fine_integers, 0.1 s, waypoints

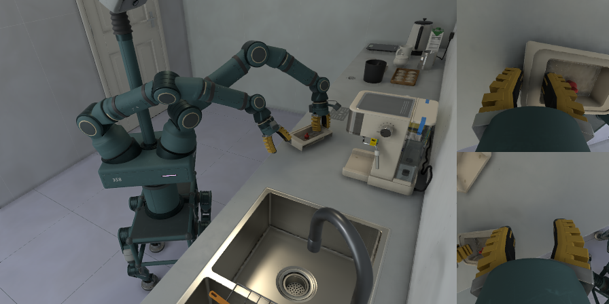R 142 553 880, 28 49 -83, 48 -82 -32, 57. L -40 778 839, 26 7 -96, 50 -86 7, 31. Camera 1173 344 1550, -83 0 -55, 4 100 -7
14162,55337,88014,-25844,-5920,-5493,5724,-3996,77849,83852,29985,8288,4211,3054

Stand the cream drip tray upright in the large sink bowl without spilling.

14161,55375,88129,-25846,-5917,-5495,5598,-4025,77852,83714,30020,8298,4275,2429
